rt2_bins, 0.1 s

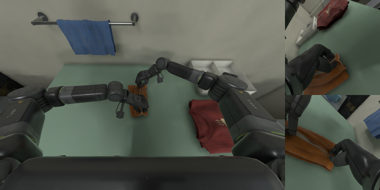R 509 7 43, 1 10 -100, 4 99 10, 0, tips 18 44 122, 21 60 126, 4 57 125, -13 51 122, -28 54 109. L 320 8 43, 0 -3 -100, -9 100 -3, 6, tips 18 -38 123, 22 -59 125, 4 -58 126, -12 -54 122, -28 -54 110. Base. Head 0 54. Camera 83 0 574, 55 0 -84, 0 -100 0

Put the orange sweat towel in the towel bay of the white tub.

0 128 128 129 128 128 128 255 128 128 128 128 128 128 128 128 128 128 128 128 128 128 128 129 128 129 128 128 128 255 128 128 128 128 128 128 128 128 128 128 128 128 128 128 128 128 128 128 128 128
